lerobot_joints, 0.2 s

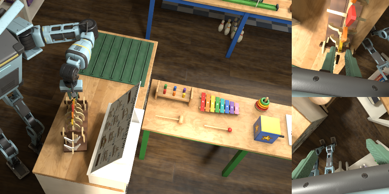R joints -3 131 33 104 127 -84 33, 434 -345 373, 0 0 -100, 0 -100 0, 110. L joints 121 55 -95 122 97 -90 22, 405 236 222, 0 1 -100, -71 -71 0, 22. Torso joints 455. Base. Camera 1212 -321 1567, -31 50 -81, 77 64 9
{"right_j1.pos": -2.7, "right_j2.pos": 131.3, "right_j3.pos": 33.4, "right_j4.pos": 104.4, "right_j5.pos": 127.0, "right_j6.pos": -84.1, "right_j7.pos": 32.8, "right_grip.pos": 100, "left_j1.pos": 121.1, "left_j2.pos": 54.8, "left_j3.pos": -95.3, "left_j4.pos": 122.5, "left_j5.pos": 96.9, "left_j6.pos": -90.1, "left_j7.pos": 22.3, "left_grip.pos": 20, "t1.pos": 454.9, "forward.pos": 0.0, "left.pos": 0.0, "turn_left.pos": 0.0}

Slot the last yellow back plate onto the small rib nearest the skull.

{"right_j1.pos": -2.8, "right_j2.pos": 131.3, "right_j3.pos": 33.4, "right_j4.pos": 104.4, "right_j5.pos": 127.0, "right_j6.pos": -84.1, "right_j7.pos": 32.8, "right_grip.pos": 100, "left_j1.pos": 124.4, "left_j2.pos": 54.4, "left_j3.pos": -92.0, "left_j4.pos": 120.9, "left_j5.pos": 101.7, "left_j6.pos": -94.3, "left_j7.pos": 21.7, "left_grip.pos": 56, "t1.pos": 455.0, "forward.pos": -0.1, "left.pos": 0.1, "turn_left.pos": 0.0}
